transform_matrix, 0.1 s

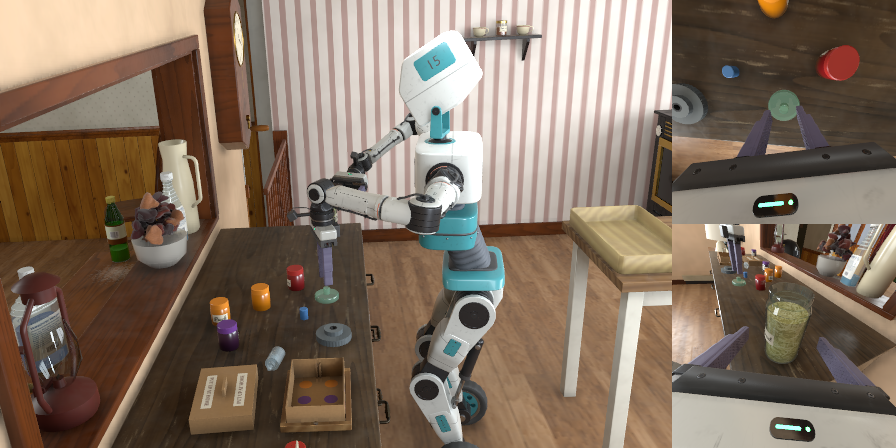R 458 -102 103, 31 87 -38, 94 -34 0, 128. L 377 452 70, 0 0 -100, 43 -90 0, 46. Base. Camera 8 2053 837, 19 -92 -35, -98 -18 -5
right matrix: 0.130 0.942 0.310 0.458 0.353 -0.336 0.873 -0.102 0.926 -0.004 -0.376 0.103; gripper: 0.128
left matrix: 0.904 0.427 0.002 0.377 0.427 -0.904 -0.004 0.452 0.000 0.004 -1.000 0.070; gripper: 0.046
base: 0.000 0.000 0.000

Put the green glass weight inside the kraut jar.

right matrix: 0.125 0.942 0.312 0.459 0.352 -0.336 0.874 -0.102 0.928 0.001 -0.373 0.104
left matrix: 0.905 0.426 0.003 0.377 0.426 -0.905 0.000 0.451 0.003 0.001 -1.000 0.071
